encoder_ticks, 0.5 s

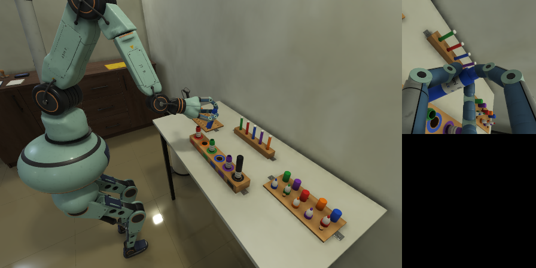R joints 37 25 128 -39 -55 76, 511 -252 210, 93 -9 -36, 11 -87 49, 19, tips 0 -19 146, 12 7 145, -17 10 146. Torso joints 252. Base. Camera 103 -866 609, 40 71 -58, 87 -50 -2
2466,2331,3503,1609,1418,2916,19,0,-19,146,12,7,145,-17,10,146,252,0,0,2048

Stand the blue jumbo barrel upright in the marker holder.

2637,2546,3387,1482,1068,2898,4,0,-8,141,5,4,142,-5,-3,138,252,0,0,2048
